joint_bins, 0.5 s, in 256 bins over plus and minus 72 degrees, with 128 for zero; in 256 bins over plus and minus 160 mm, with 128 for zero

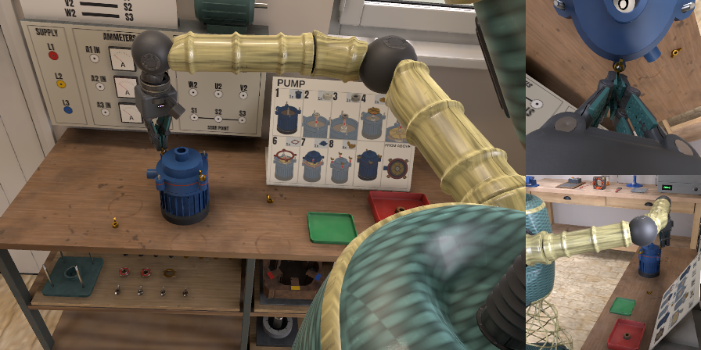R joints 102 12 84 84 95 84 -120, 799 153 166, 13 3 -99, -20 98 0, 2. Torso joints 557. Base. Camera -17 257 693, 71 -35 -62, -38 -92 7

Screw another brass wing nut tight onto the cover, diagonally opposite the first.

130 128 125 128 129 130 157 0 128 128 128 128
